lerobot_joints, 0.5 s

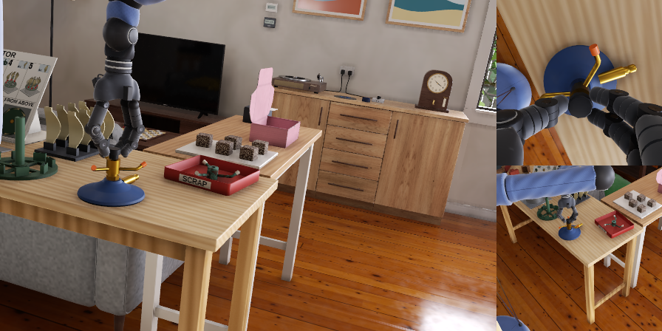R joints 61 97 -81 120 -71 -7 -165, 423 -663 121, 0 0 -100, 12 -99 0, 24, tips 0 -24 176, 15 22 177, -15 22 178. Torso joints 800. Base. Camera -625 -102 431, 70 -67 -26, -66 -74 12
{"j1.pos": 61.1, "j2.pos": 97.2, "j3.pos": -81.3, "j4.pos": 119.7, "j5.pos": -70.5, "j6.pos": -6.9, "j7.pos": -165.3, "grip.pos": 16, "thumb_x.pos": 0.0, "thumb_y.pos": -24.4, "thumb_z.pos": 176.4, "index_x.pos": 15.2, "index_y.pos": 22.0, "index_z.pos": 177.4, "middle_x.pos": -15.2, "middle_y.pos": 21.6, "middle_z.pos": 177.9, "t1.pos": 800.0, "forward.pos": 0.0, "left.pos": 0.0, "turn_left.pos": 0.0}

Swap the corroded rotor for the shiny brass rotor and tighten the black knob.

{"j1.pos": 60.1, "j2.pos": 97.1, "j3.pos": -80.4, "j4.pos": 119.6, "j5.pos": -70.4, "j6.pos": -6.8, "j7.pos": -132.3, "grip.pos": 4, "thumb_x.pos": 0.0, "thumb_y.pos": -12.2, "thumb_z.pos": 172.9, "index_x.pos": 15.2, "index_y.pos": 14.2, "index_z.pos": 175.5, "middle_x.pos": -15.2, "middle_y.pos": 12.7, "middle_z.pos": 175.3, "t1.pos": 800.0, "forward.pos": 0.0, "left.pos": 0.0, "turn_left.pos": 0.0}
